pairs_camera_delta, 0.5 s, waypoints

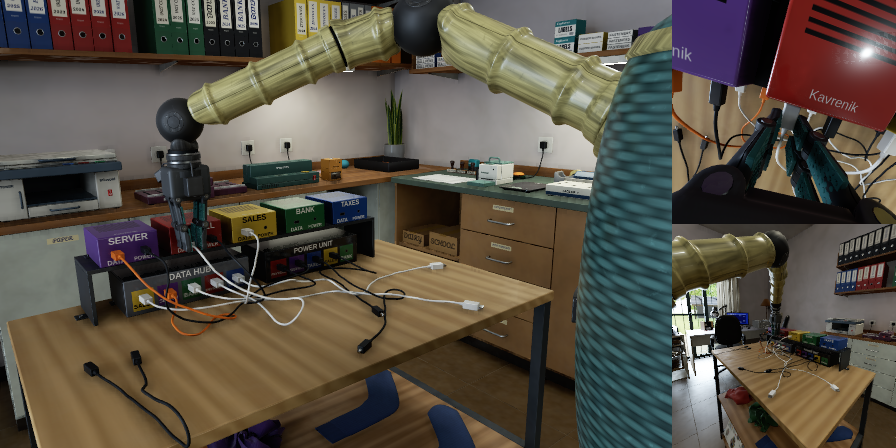R -286 31 1013, 3 97 23, 80 -16 58, 17. Base. Camera 398, -2 -97 -23

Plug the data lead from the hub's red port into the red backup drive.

position x=-8 y=-2 z=+10 rotation rx=+0.1 ry=-0.1 rz=+0.6 grip=-17 | base forward=+0 left=+0 turn_left=+0.0
